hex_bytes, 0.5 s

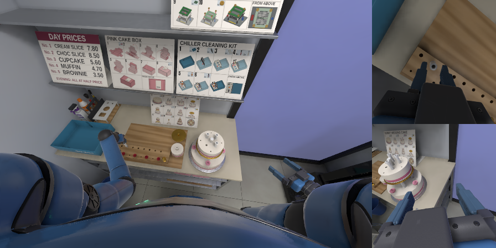R 483 649 197, -36 41 84, 92 -1 40, 94. L -467 816 420, -9 94 33, 96 0 27, 31. Base. Camera 940, 0 82 58, 100 0 0

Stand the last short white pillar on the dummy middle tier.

8008008008008008000007F97FC80F800800800AAA800800800
